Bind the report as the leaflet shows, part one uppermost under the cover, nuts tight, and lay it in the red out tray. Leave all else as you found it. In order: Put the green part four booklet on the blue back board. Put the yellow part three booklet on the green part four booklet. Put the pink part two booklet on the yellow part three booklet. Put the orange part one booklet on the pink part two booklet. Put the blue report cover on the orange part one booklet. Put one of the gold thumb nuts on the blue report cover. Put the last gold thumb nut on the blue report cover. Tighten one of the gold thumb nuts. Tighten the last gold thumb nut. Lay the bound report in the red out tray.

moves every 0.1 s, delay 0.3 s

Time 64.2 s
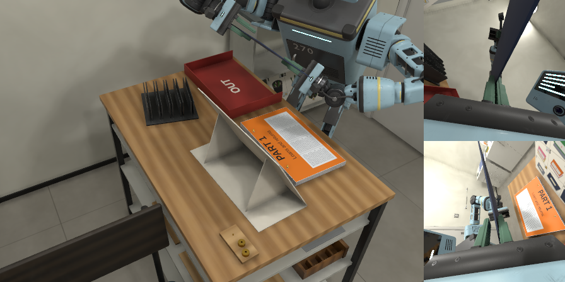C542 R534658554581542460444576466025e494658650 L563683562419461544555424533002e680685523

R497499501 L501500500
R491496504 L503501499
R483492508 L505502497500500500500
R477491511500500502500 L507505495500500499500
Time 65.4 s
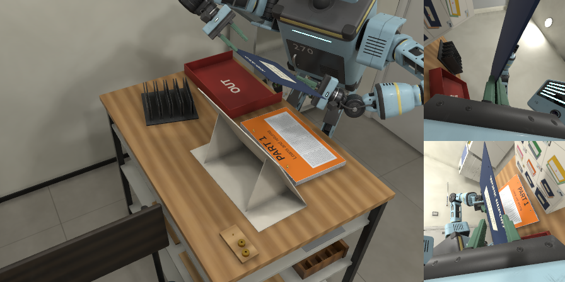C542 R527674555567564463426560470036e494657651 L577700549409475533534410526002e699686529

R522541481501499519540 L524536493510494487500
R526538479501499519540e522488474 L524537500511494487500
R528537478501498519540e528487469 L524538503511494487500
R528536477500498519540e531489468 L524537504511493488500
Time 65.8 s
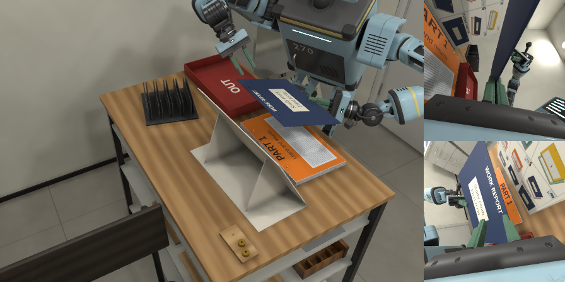C542 R535694548546582466412537470040e499654644 L588716542403492522511402514002e710687535

R525533478500499517540e532492469 L521534504510494489500
R519525484500499513527 L516526504508496491500
R512516490500500508500 L510516502505497495500
R505507496500500504500 L504507501502499498500
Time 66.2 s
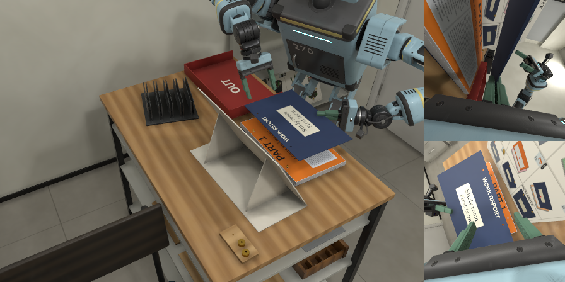C542 R546708540525591468407515468090e508651633 L597731544401507513493400499002e718690540

hold
L500499500
hold
R500500500
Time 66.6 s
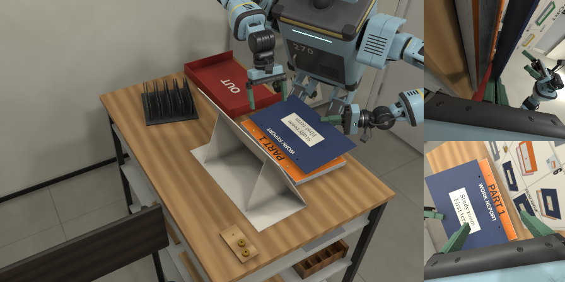C542 R550714536515593468406504467110e517649626 L600737545402513511486401492002e721692543

L499500499
L495500497
L491501495500500502500
L486502492
L484502491500500502500
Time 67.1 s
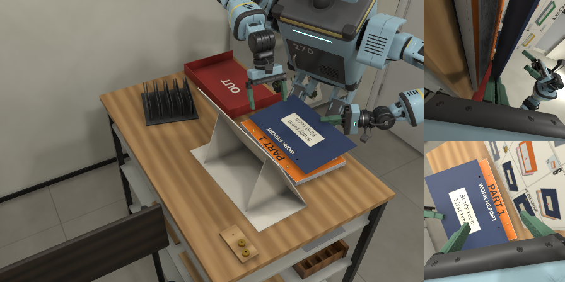C542 R550714536516593468406504467110e517649626 L600737544402513511486401492002e720691542

L487501492
L493501495
L497500498
hold
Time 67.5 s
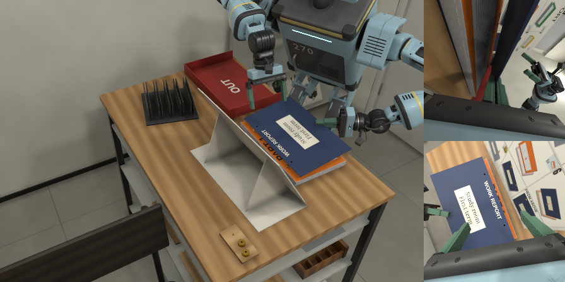C542 R550714536516593468406504467110e517649626 L595738541401511511488401492002e714691538

L500501500
L500503500
L500505500500501500500e494497496
L500506500e495496496
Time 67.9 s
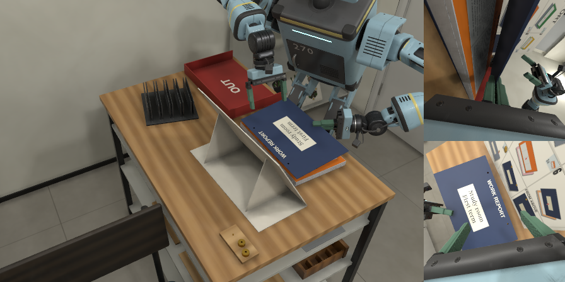C542 R550714536516593468406504467110e517649626 L593738540401511511488401492002e712691536

L500505500500500499500e497499498
L500503500e498500499
hold
hold
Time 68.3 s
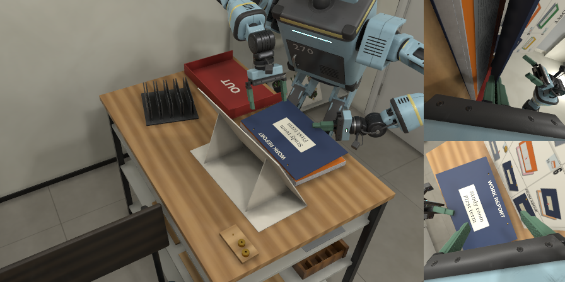C542 R550714536516593468406504467110e517649626 L593740540401511512488401492002e710690535

hold
R494500507501499501460 L500500500500500500540
R486500517503497502460 L500500500500500500540
R477500527506494503460 L500499501500500500540
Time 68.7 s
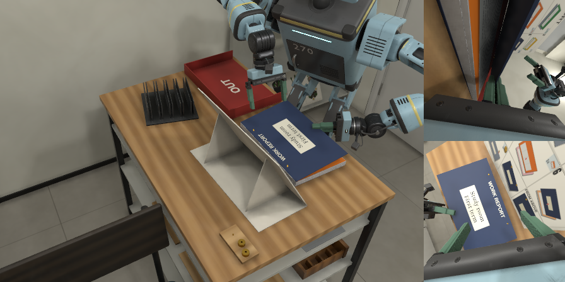C542 R550714536516593468406504467110e517649626 L593741540401512512487401492002e710690535

R470501536509493503500
R467501540510493504500e477504522 L500500500
R467501540511493505460
R467502539512496507460e484504518
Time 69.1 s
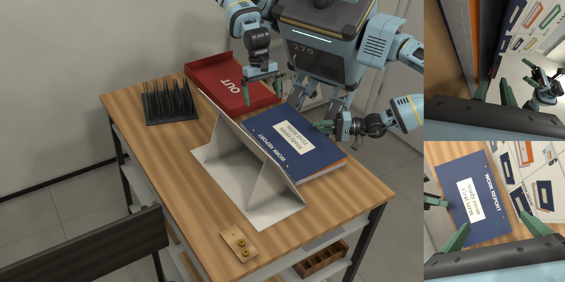C542 R542714545514596475408503461110e510649633 L593741540401512512487401492039e710690535

R467503538512498508460e487504516
R472502530510499508473e491502512 L501500500
R480500520507500506500e494502507 L502500500
R491500510504500503500e497502503
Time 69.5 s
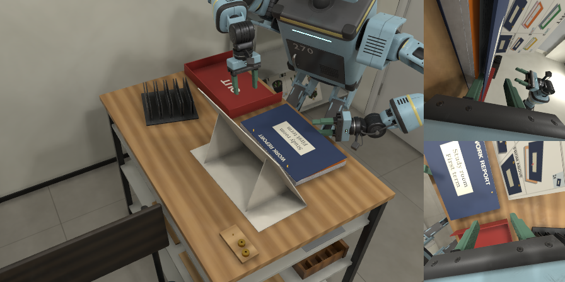C542 R528715562507599491411503455053e502651642 L593741540401512512487401492043e710690535

R497501503e499502500
hold
hold
L505499499
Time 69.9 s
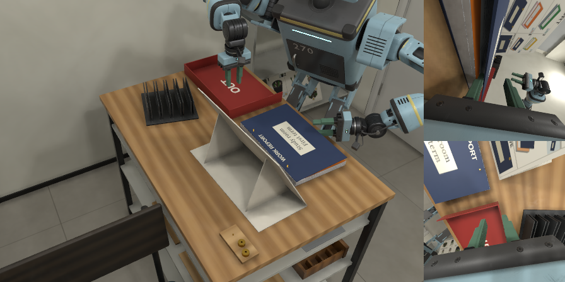C542 R521715570501600500411500454033e500651644 L593741540401512512487401491043e710690535

L511499499
L521496497
L529492496500499500500
L526485495
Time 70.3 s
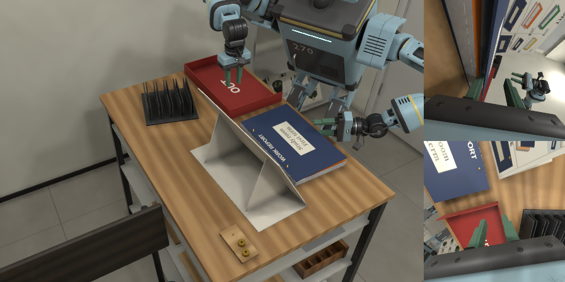C542 R521715570500600500411500454033e500651644 L595741539401512512487401492043e712690536

L517479496501499500500
L510478495502498500490
L507484489505493499500
L504491483509489497500
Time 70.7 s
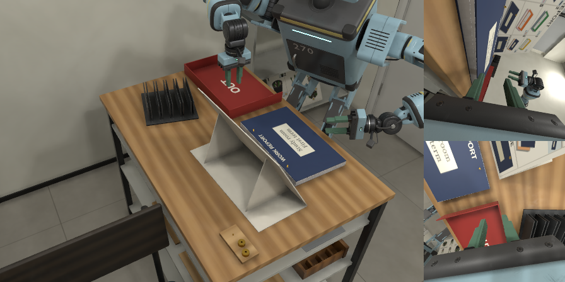C542 R521715570500600500411500454033e500651644 L605736538401512511487401491043e723690544

L502496480511488497500
L500499480511487497500
L499501479511486497500
L500502479511486496500
